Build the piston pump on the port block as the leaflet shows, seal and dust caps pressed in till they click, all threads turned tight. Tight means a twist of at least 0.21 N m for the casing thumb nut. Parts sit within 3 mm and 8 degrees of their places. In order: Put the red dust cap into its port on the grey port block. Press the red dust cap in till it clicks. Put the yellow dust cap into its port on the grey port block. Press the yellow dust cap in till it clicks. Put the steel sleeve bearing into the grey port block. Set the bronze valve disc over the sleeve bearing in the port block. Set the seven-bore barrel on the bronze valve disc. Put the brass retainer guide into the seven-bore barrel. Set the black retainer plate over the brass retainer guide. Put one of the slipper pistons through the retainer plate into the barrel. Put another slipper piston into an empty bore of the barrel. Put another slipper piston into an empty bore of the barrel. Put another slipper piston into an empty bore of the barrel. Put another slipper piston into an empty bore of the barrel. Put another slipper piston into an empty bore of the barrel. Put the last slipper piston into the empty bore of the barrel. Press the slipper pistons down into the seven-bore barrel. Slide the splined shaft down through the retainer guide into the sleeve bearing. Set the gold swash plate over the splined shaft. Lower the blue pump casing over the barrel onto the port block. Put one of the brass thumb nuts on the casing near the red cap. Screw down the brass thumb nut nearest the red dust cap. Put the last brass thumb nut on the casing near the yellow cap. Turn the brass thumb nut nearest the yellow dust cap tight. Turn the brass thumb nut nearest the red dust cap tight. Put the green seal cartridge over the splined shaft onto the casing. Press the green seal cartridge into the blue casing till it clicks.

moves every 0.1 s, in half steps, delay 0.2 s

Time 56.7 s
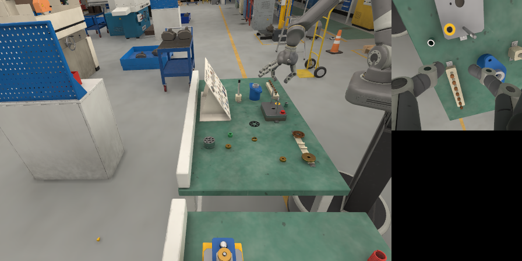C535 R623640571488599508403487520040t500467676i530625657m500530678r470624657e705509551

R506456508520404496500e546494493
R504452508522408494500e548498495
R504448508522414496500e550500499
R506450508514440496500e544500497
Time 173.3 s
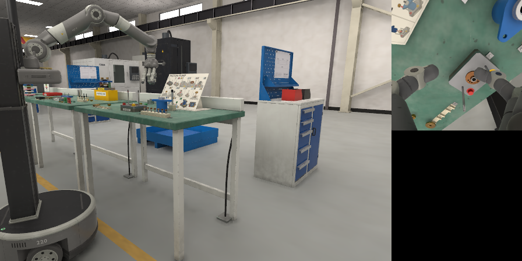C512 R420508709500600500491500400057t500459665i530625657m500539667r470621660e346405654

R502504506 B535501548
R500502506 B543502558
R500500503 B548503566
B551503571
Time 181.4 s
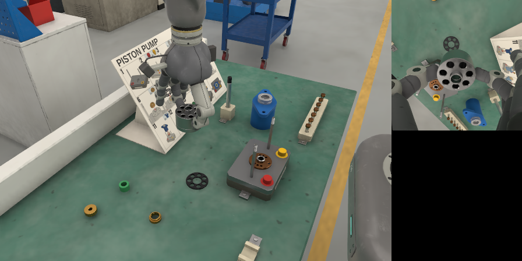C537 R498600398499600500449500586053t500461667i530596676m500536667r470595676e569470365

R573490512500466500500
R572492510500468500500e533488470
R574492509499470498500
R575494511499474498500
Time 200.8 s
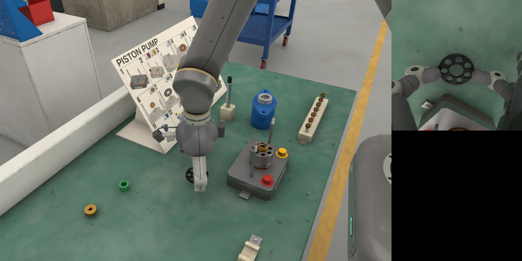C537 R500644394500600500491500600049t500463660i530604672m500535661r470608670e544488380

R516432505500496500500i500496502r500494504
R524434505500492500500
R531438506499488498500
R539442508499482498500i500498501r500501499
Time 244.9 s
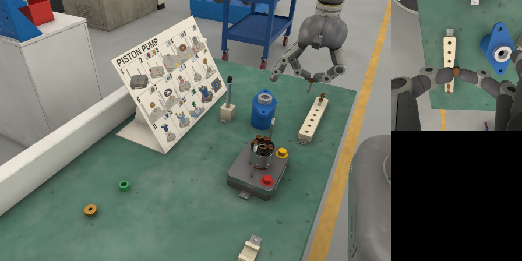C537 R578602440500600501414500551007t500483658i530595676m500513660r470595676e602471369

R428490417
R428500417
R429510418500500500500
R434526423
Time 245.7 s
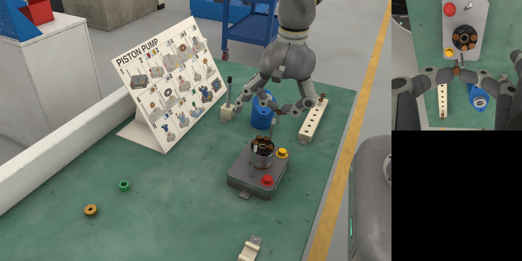C537 R549607405501600501414500551007t500483658i530595676m500513660r470595676e587463350

R495520496
hold
hold
hold
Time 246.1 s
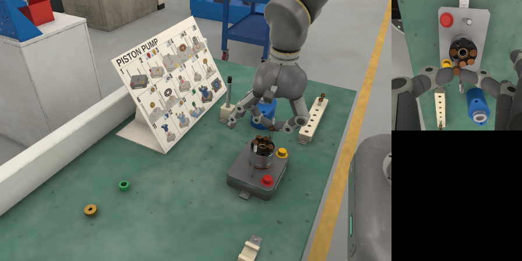C537 R546614402500600501414500551007t500483658i530595676m500513660r470595676e587466359

R503512501
R505524502
R503528501
R500526500
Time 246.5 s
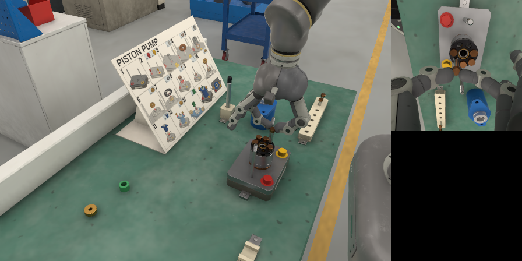C537 R547616402500600501414500551007t500483658i530595676m500513660r470595676e587466360

R502524499
R502524499
R500524500
R500524500
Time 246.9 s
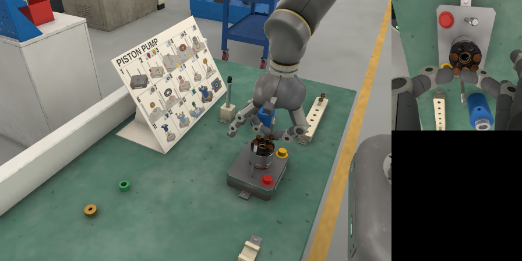C537 R547621403500600500414500551007t500483658i530595676m500514660r470595676e586468367

R500516500
hold
hold
Rt500504498m500495498
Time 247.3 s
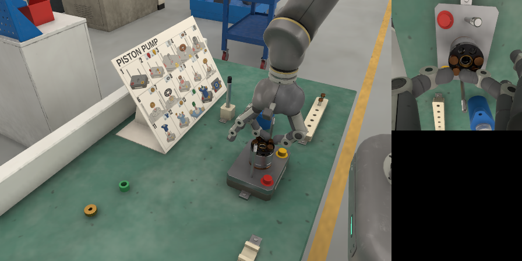C537 R547625403500600501414500551007t500483658i530595676m500513660r470595676e585470370

Rt500500501m500499500
R500502500t500498500m500501500
R500496500t500497500m500503500
R503472501t500497500
R506444506i500510495m500503500r500510495
R519428521i500516491r500517491
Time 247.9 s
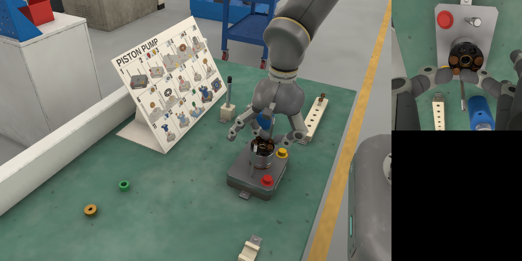C537 R547624403500600500414500551011t500481658i530595676m500515660r470595676e585470370

R534430540i500517490r500520488
R551446563i500515490r500516489
R564466577i500512492r500512490
R570486584i500509493r500509493e538514536
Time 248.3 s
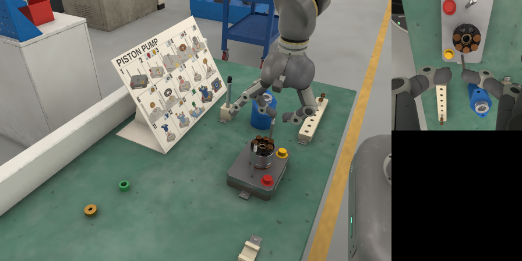C537 R552609409500600501414499551014t500480658i530611667m500517660r470613667e589465357

R571502586i500507494r500506495e545522552
R571514586
R569520585
R568524584r500503498
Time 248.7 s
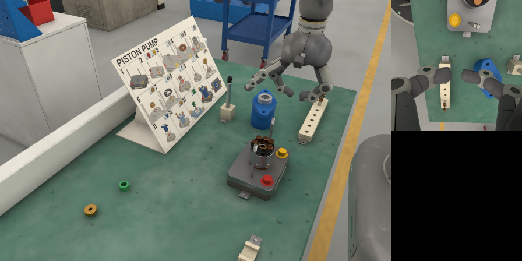C537 R568607427500600500414500551014t500480658i530622658m500517660r470624658e597467362

R568530581
R568534581i500501500r500502498
R566536580
R566540580e539552558
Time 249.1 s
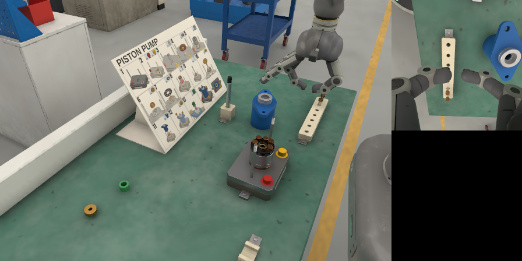C537 R583613446500600500414500551014t500480658i530624657m500517660r470624657e605475376

R565544578e541558557
R564546577
R560548574
R547546559
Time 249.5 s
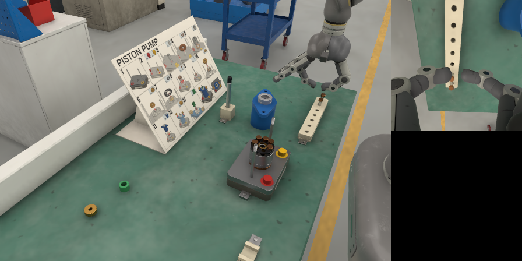C537 R597622463500600500414500552014t500480658i530625657m500517660r470625657e614487389

R532538541
R516520521
hold
R497500499
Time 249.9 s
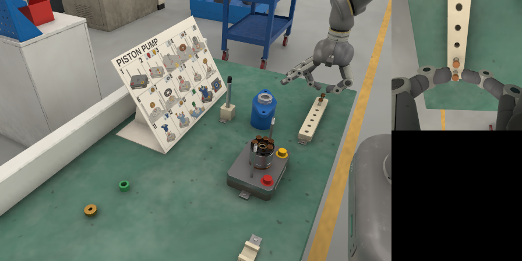C537 R607631475500600500414500552014t500480658i530625657m500517660r470625657e619499399

hold
R498504501
R499518503
R500534504498500501500
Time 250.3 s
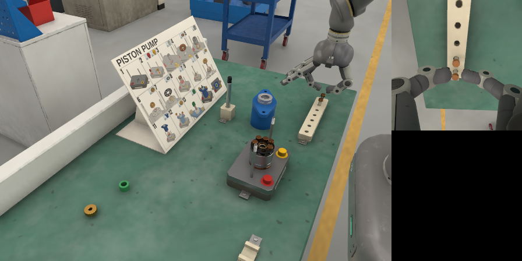C537 R606632475500600501414500551014t500480658i530625657m500517660r470625657e619499400

R502540503
R501534502
R500516500
R499504498
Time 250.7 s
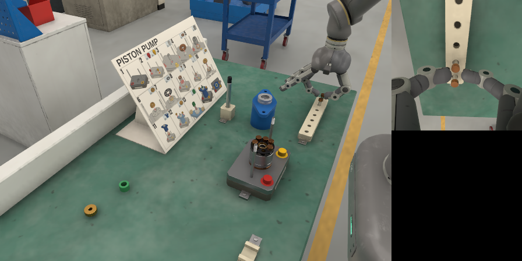C537 R607639476500600499414500552014t500480658i530625657m500517660r470625657e619504403

hold
hold
Rt500505500m500496501
hold
Rt500505500m500495500
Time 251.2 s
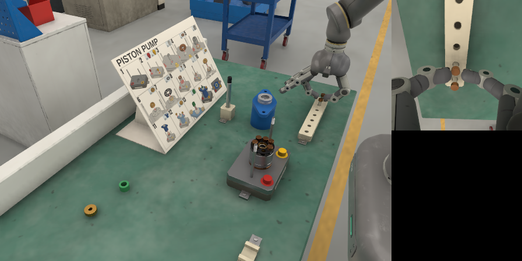C537 R607640476500600500414500551014t500480658i530625657m500517660r470625657e619505404

Rt500504500m500494500
Rt500500499m500497498
Rt500502497i500497502m500494496r500496504
Rt500505496i500493506m500491494r500493506
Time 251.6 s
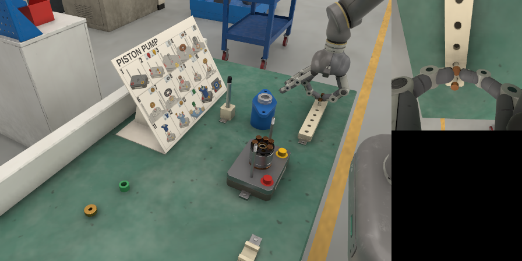C537 R607640476500600500414500551007t500484659i530625657m500514661r470625657e619505403

Rt500506496i500493506m500491495r500493506
R500496500t500507496i500492506m500490495r500492506
R500482500i500492506r500492506
R500464500i500492506r500492506
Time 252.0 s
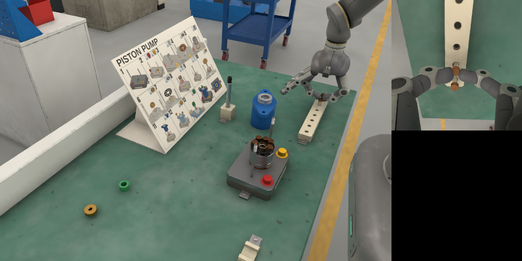C537 R607640476500600500414500551007t500483658i530619661m500513660r470619662e619505403

R498450497i500492505r500492505
R494442494i500492505r500492505
R483430482i500492505r500493504e496456463
R469422465i500492504r500493504
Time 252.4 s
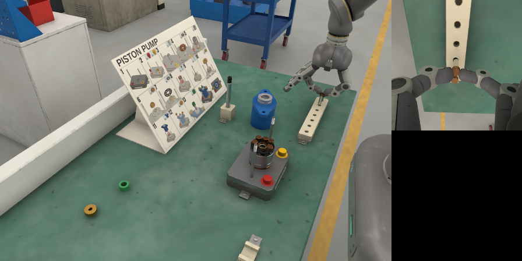C537 R606633476500600500414500551007t500483658i530610669m500513660r470610669e619501401

R456424449
R444434442i500496502r500495502
R441446437i500495502
R439454431r500497501
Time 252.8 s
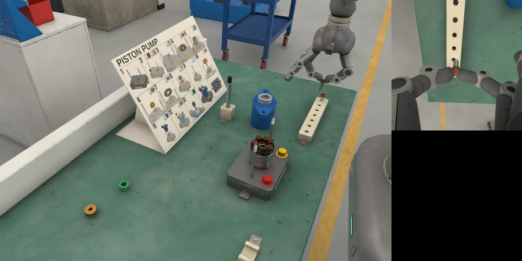C537 R600617469500600501414500551007t500483658i530600674m500513660r470601674e616489391

R435460429r500496502
R432464428
R431470426e468464447
R433474425e468468447
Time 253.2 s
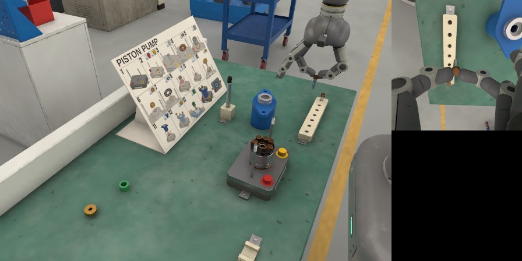C537 R587607454500600501414500551007t500483658i530595676m500513660r470597675e608477378

R433480425e465470446
R430484425e462474448
R430488425e463476450
R430492425e465480453
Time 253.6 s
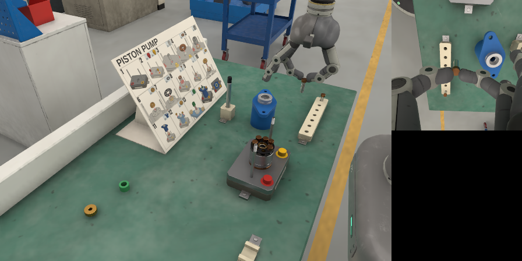C537 R572601437500600501414500551007t500483658i530595676m500513660r470594677e600469366

R430498425500500500500e468484456
R430504425
R430512425
R434520427
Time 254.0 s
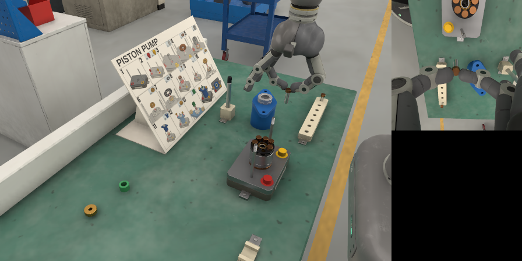C537 R557599420500600501414500551007t500483658i530595676m500513660r470594677e591464354

R438536434
R447550443
R465556462
R483550482
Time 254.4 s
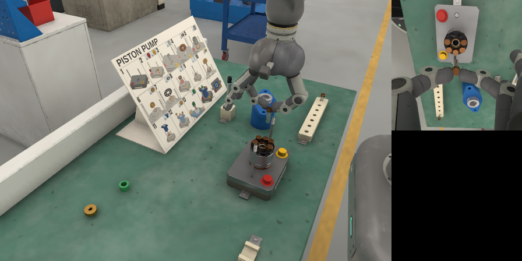C537 R542604404501600501414500552007t500483658i530595676m500513660r470594677e586464351

R494530494
hold
hold
hold
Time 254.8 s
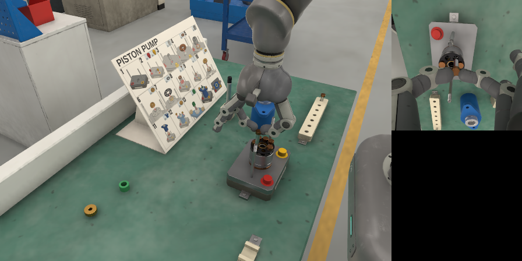C537 R537614399500600500414500552007t500483658i530595676m500513660r470594677e584466361

R500512500
R502524499
R502528499
R500526500
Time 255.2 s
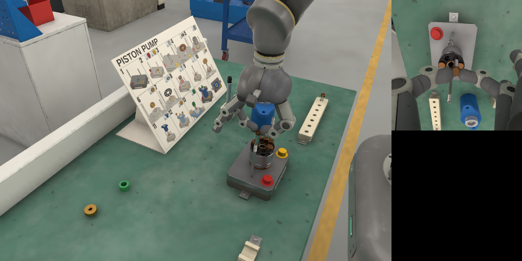C537 R537615399500600501414500552007t500483658i530595676m500513660r470594677e584467362

R500524500
R500524500e498512529
R500524500e498512529
R500524500e492512523
